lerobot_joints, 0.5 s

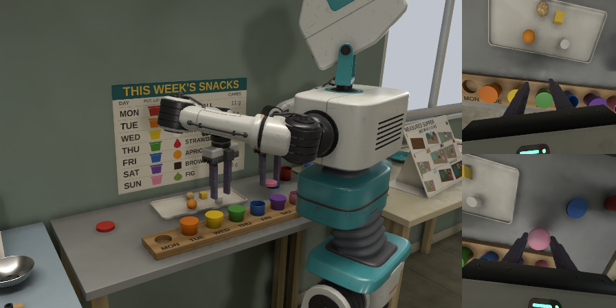R joints 98 42 -111 108 -87 73 -103, 423 -177 73, -3 2 -100, -22 -98 -1, 58. L joints 97 26 -105 101 -85 77 -106, 435 86 101, 0 0 -100, 0 -100 0, 51. Torso joints 388. Base. Camera -425 1019 633, 63 -72 -30, -75 -66 2
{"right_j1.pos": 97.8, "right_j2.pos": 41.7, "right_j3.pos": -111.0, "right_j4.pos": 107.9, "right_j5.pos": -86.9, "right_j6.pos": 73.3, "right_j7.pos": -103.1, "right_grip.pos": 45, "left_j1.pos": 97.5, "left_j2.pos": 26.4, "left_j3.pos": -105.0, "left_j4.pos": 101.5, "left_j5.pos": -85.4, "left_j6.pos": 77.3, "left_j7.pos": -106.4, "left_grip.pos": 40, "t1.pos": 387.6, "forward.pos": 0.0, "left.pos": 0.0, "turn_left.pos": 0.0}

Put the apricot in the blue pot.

{"right_j1.pos": 98.9, "right_j2.pos": 44.6, "right_j3.pos": -108.0, "right_j4.pos": 116.0, "right_j5.pos": -77.0, "right_j6.pos": 80.8, "right_j7.pos": -110.1, "right_grip.pos": 38, "left_j1.pos": 92.8, "left_j2.pos": 18.4, "left_j3.pos": -103.4, "left_j4.pos": 73.0, "left_j5.pos": -83.6, "left_j6.pos": 78.9, "left_j7.pos": -126.4, "left_grip.pos": 40, "t1.pos": 387.6, "forward.pos": 0.0, "left.pos": 0.0, "turn_left.pos": 0.0}
